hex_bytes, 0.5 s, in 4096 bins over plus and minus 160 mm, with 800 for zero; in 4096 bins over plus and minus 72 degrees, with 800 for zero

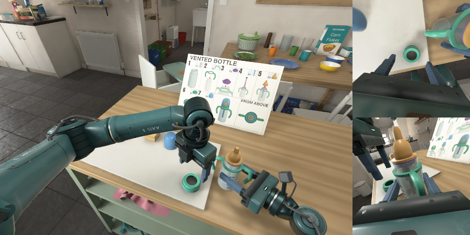R 170 459 312, -66 9 75, 75 0 66, 59. L 51 440 307, 1 100 -1, 66 -1 -75, 80. Base. Head 16 38. Camera 530, 0 62 78, 100 0 0

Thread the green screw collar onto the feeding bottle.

80080080080080080093D7EA7F78F28027FD7FA459800800800800800
